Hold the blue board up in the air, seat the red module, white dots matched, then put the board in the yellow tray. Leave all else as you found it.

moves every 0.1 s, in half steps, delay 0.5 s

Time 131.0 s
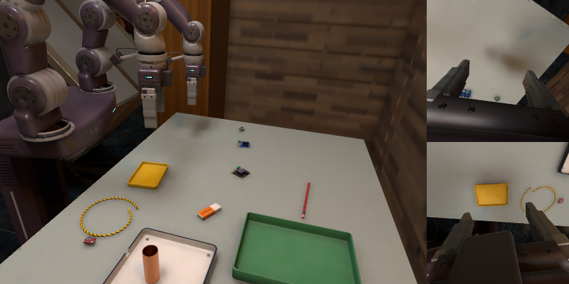C527 R469572417500600501497501400094e408480423 L488587501500600500503500600094e432489512

hold
hold
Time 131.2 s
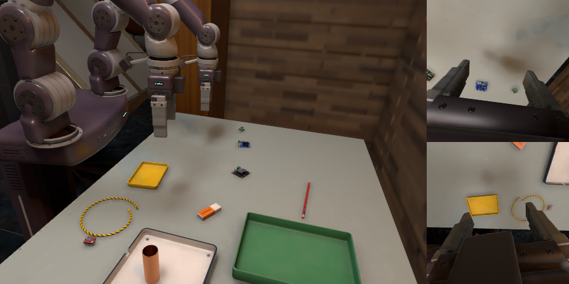C527 R476572406500600501492501400094e415480415 L499587489500600500508500600094e444489503

hold
hold
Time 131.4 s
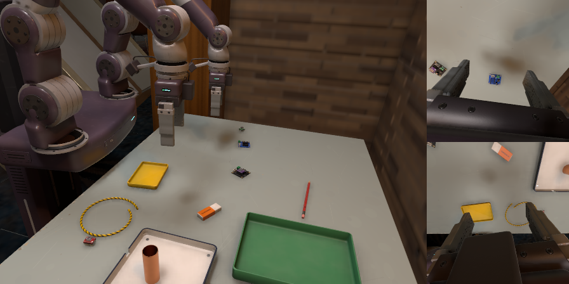C527 R480572399500600501489501401094e419480410 L505587481500600501511499599094e450489497

hold
hold
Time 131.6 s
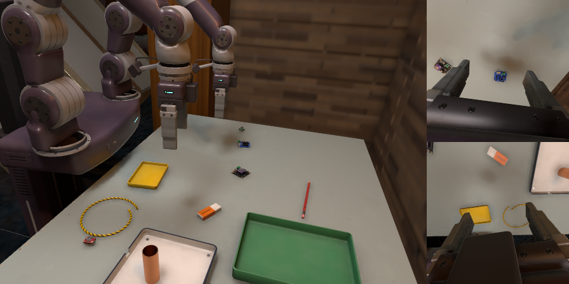C527 R480572398500600501489501401094e419480409 L506587481500600500511500599094e451489496

L497498501
hold
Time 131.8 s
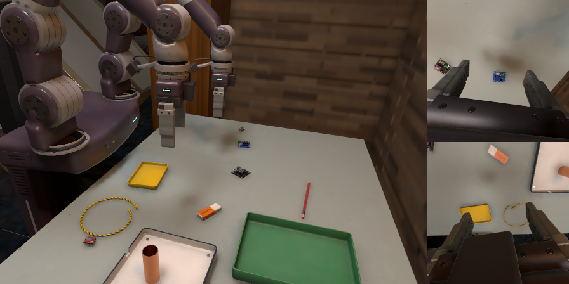C527 R479571399501600501489501401094e419480409 L505587481500600500511500599094e451489496

hold
R505498503499502497462
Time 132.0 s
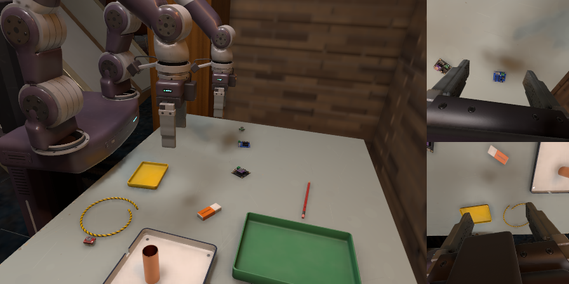C527 R480572399500600501489501401094e420481409 L506587481500600500511500599094e452489496

R533498510497508487500
R563498518494512477500
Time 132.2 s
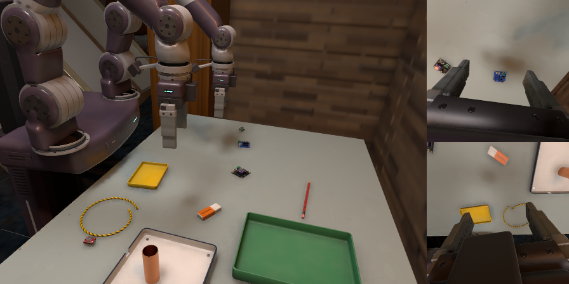C527 R480572399500600501489501401094e420480409 L506587481500600500511500599094e452489496

R578498523492514471500
R580496524493516470500
